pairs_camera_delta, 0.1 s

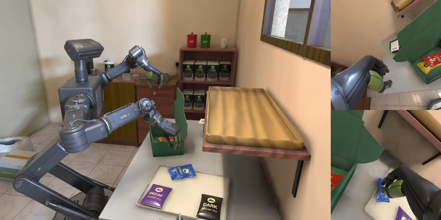R 33 155 1085, 10 91 40, 99 -6 -12, 3, tips 15 38 125, 21 56 126, 4 56 126, -13 56 122, -28 57 110. L -60 -137 1429, 0 94 34, -99 4 -10, 23, tips 15 -28 124, 21 -66 125, 4 -66 125, -12 -67 122, -27 -69 109. Base. Camera 636, 0 -94 -34

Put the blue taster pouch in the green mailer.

R: position x=+5 y=+12 z=-6 rotation rx=+0.2 ry=-3.0 rz=-0.8 grip=+40 thumb thumb_x=+0 thumb_y=-22 thumb_z=+0 index index_x=-1 index_y=+20 index_z=+0 middle middle_x=+0 middle_y=+18 middle_z=+0 ring ring_x=+0 ring_y=+22 ring_z=+0 little little_x=+0 little_y=+21 little_z=-1 | L: position x=+0 y=+0 z=+0 grip=+1 thumb thumb_x=+0 thumb_y=+0 thumb_z=+0 index index_x=+0 index_y=+0 index_z=+0 middle middle_x=+0 middle_y=+0 middle_z=+0 ring ring_x=+0 ring_y=-1 ring_z=+0 little little_x=+0 little_y=+0 little_z=+0 | base forward=+0 left=+0 turn_left=+0.0
